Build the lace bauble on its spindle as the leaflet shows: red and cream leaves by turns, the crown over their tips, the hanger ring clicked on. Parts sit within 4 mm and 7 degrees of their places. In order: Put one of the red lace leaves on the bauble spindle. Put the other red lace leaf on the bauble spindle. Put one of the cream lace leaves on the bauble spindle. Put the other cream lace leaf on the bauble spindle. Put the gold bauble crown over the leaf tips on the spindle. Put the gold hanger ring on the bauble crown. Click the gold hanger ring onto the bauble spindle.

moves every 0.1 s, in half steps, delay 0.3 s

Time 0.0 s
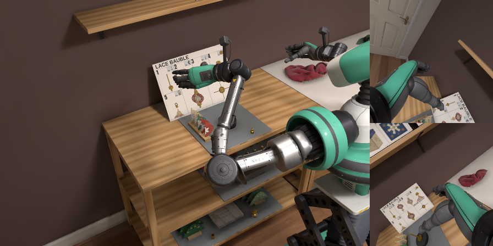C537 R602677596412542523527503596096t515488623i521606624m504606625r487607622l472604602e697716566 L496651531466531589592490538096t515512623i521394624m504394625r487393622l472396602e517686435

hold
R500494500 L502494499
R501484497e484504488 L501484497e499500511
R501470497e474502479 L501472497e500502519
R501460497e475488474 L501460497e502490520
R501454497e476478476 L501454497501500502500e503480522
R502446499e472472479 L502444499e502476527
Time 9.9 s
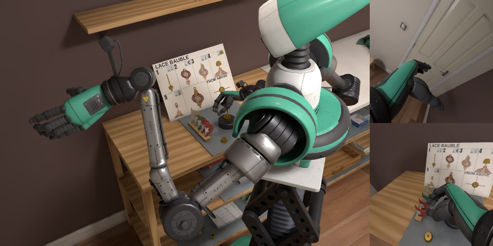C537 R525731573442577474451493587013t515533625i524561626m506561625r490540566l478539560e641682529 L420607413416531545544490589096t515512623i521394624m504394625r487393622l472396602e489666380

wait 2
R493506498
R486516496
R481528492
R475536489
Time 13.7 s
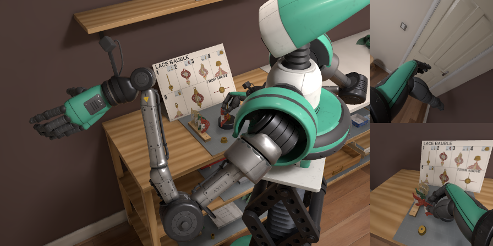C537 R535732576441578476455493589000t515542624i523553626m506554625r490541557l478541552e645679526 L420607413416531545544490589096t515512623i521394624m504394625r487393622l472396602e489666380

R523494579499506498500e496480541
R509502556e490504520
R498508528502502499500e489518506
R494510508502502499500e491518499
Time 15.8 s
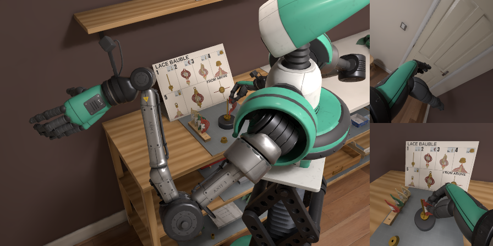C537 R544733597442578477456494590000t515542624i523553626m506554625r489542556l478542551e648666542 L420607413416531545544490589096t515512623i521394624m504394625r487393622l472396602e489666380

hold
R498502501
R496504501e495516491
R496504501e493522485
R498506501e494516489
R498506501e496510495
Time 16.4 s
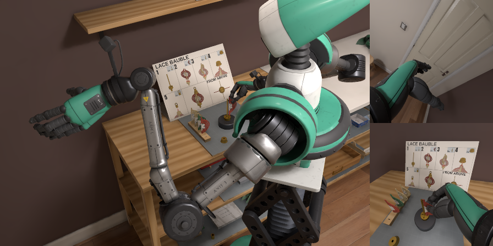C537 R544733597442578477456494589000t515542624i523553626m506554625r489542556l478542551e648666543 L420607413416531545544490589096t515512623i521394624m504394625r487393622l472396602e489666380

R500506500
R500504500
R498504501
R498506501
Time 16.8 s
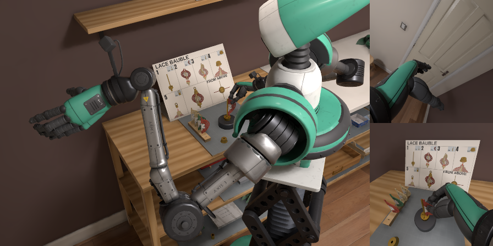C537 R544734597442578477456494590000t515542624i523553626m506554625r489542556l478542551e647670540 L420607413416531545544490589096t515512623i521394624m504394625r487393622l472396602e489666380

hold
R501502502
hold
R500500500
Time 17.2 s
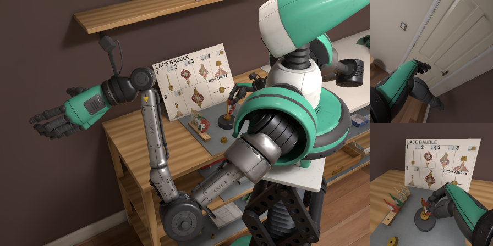C537 R543736597442578477456494590000t515542624i523553626m506554625r489542556l478542551e646671541 L420607413416531545544490589096t515512623i521394624m504394625r487393622l472396602e489666380

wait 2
R500502500
R500506500
R500508500
R500506500
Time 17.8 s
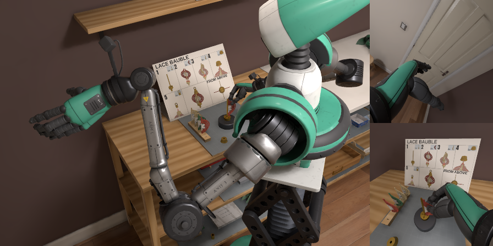C537 R543736598442578477456494590000t515542624i523553626m506553625r489542556l478542551e646671541 L420607413416531545544490589096t515512623i521394624m504394625r487393622l472396602e489666380

R500504500
Rt502515494i499492497m499493497r500501500
R500502500t501505498i500497499m500498499r500501500
Rt500499500i500501500m500501500r500499500
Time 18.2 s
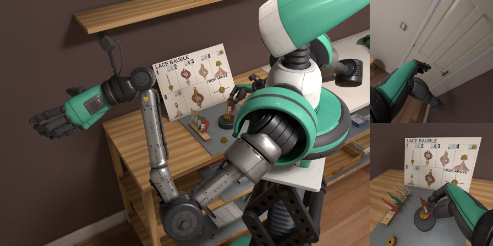C537 R543737598442578477456494590000t515542624i523553626m506553625r489542556l478542551e646671541 L420607413416531545544490589096t515512623i521394624m504394625r487393622l472396602e489666380

Rt500499500m500501500r500499500
Rt500499500i499502500m500502500
Rt500498500i499502500m500502500
Rt500494500i500507500m500506500r500500501l500499501
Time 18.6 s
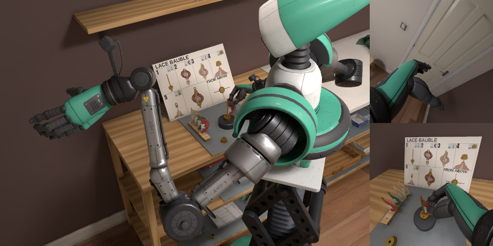C537 R543738598442578477456494589000t515540624i524554626m506555625r490542556l478542551e646671541 L420607413416531545544490589096t515512623i521394624m504394625r487393622l472396602e489666380

Ri500506500r500498503l500499504
Ri501504500m500503500r500499506l500499503
Rm500501500r500499504l501498504
Rr500500503l501498503
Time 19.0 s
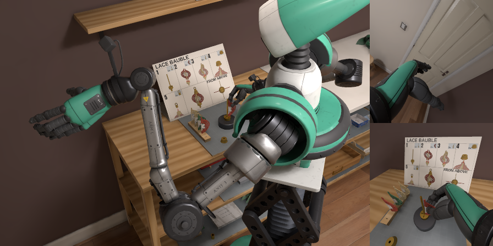C537 R543738598442578477456494590007t514536624i523558626m506559625r490542557l478541552e646671541 L420607413416531545544490589096t515512623i521394624m504394625r487393622l472396602e489666380

Rr500500502l501499503
Rr500500502
Rr500500502l501500502
Rr500500502
R502498499r500500502l500500502
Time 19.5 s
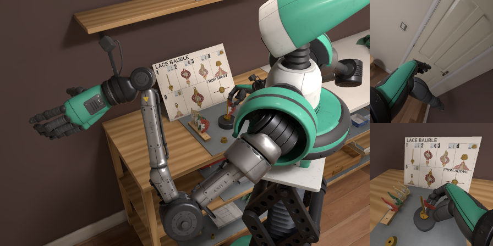C537 R543738598442578477456494590012t514534624i524561626m506561625r490540563l479539557e646671541 L420607413416531545544490589096t515512623i521394624m504394625r487393622l472396602e489666380

R507494502r500500502
R512488505e505498490
R518478503e509502476
R522472497501500497500e512506465
R516472472505500490500e508522439
R503476444508498485500e498540415
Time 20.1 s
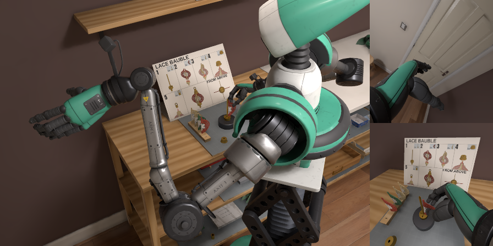C537 R545737598442578477456494590012t514533624i524561626m506561625r490540566l478539560e646670541 L420607413416531545544490589096t515512623i521394624m504394625r487393622l472396602e489666380

R486480423510500480500e485548408
R468484412513500475500e473550416
R449488418516500470500
R433494429517498467500e443558474
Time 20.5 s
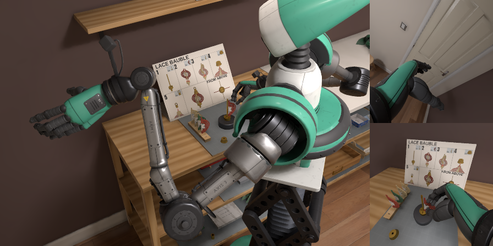C537 R548731592447583480455493589012t514533624i524561626m506561625r490540566l478539560e648675528 L420607413416531544544490589096t515512623i521394624m504394625r487393622l472396602e489666380

R419500450517498467500e428564510
R409506472518500469500e407570532
R403512493516500472500
R403514506515500474500
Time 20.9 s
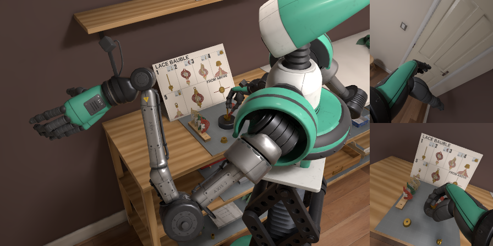C537 R539729575466594489454493588012t515533624i524561626m506561625r490540566l478539560e639687514 L420607412416531544544490589096t515512623i521394624m504394625r487393622l472396602e489666380

R418518512510500480500
R439522513508498487500
R467522508504498492500
R489516504501500497500
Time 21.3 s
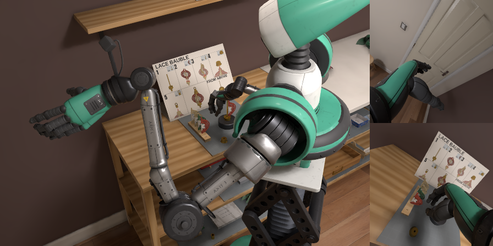C537 R519732572487599501452493588012t515533624i524561626m506561625r490540566l478539560e616701522 L420607413416531544544490589096t515512623i521394624m504394625r487393622l472396602e489666380

R500508500
hold
hold
hold
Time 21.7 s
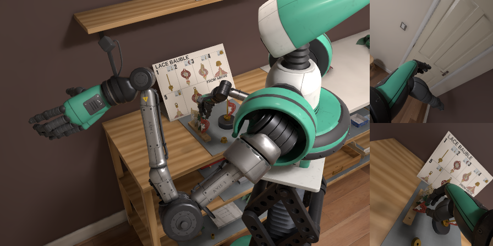C537 R510736574494600504451494587012t515533624i524561626m506561625r490540566l478539560e606704526 L420607413416531545544490589096t515512623i521394624m504394625r487393622l472396602e489666380

hold
hold
R499508504
R498518507
R496528508
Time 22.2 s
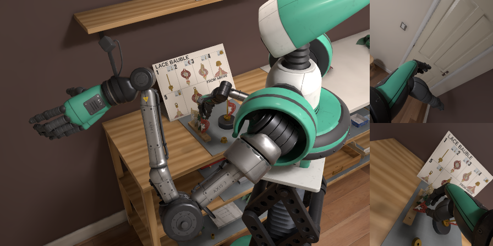C537 R510737574494600504451493587012t515533624i524561626m506561625r490540566l478539560e606704525 L420607413416531545544490589096t515512623i521394624m504394625r487393622l472396602e489666380

R494532508
R497530505
R499524503
R500518500
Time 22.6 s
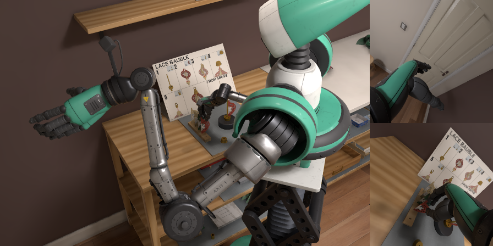C537 R510741576494600504451493587012t515533624i524561626m506561625r490540566l478539560e606704525 L420607413416531545544490589096t515512623i521394624m504394625r487393622l472396602e489666380

R500514500
Rm500502501
R498506501
hold
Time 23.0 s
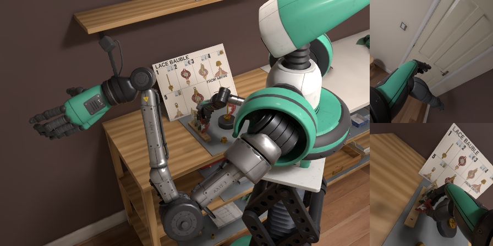C537 R510746576494600505451493587011t515533624i524561626m506559624r490540566l478539560e605704525 L420607413416531545544490589096t515512623i521394624m504394625r487393622l472396602e489666380

Rt500505500i500494499m500498501
hold
Ri500494500m500498501
Rt500504500i500496500m500497501
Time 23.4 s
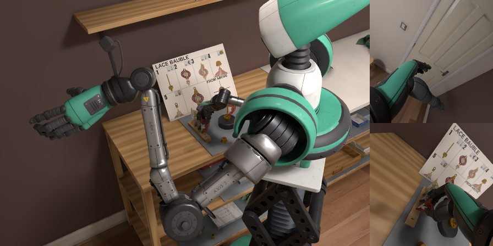C537 R510747576494600505451493587011t515534624i524561626m506557624r490540566l478539560e605704525 L420607413416531545544490589096t515512623i521394624m504394625r487393622l472396602e489666380

Rt500504500i500496500m501496500
Rt500503500i500496500m501496500
Rt501507497i499497498m500498498r500500499l501500499
Rt502515494i498494497m499495497r500500497l501500497
